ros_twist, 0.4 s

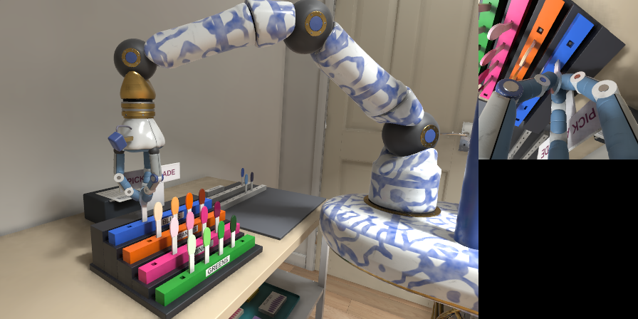R 481 403 152, -1 -1 -100, 100 -1 -1, 1, tips 0 -10 146, 6 5 145, -6 4 146. Base. Camera 28 758 325, 53 -83 -18, -84 -55 3

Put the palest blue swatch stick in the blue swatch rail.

twist: {linear: {x: 0.000, y: 0.000, z: 0.009}, angular: {x: 0.00, y: 0.00, z: 0.00}}
gripper: {position: 0.016}
thumb: {thumb_x: 0.000, thumb_y: -0.030, thumb_z: 0.002}
index: {index_x: 0.028, index_y: 0.014, index_z: 0.005}
middle: {middle_x: -0.032, middle_y: 0.019, middle_z: 0.002}
cmd_vel: {linear: {x: 0.000, y: 0.000}, angular: {z: 0.000}}
